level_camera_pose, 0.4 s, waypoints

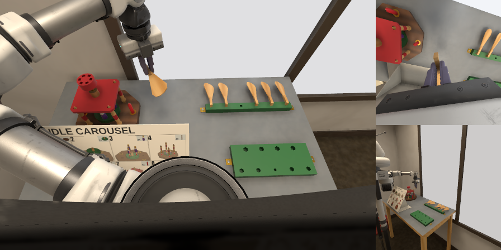R -126 410 442, 2 100 -2, 88 0 48, 9. Base. Head -2 60. Camera 657, 0 87 50, 100 0 0
R468603360502600498588500548009 B500500500 E500500

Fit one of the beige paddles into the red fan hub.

R448598358504600500529499596000
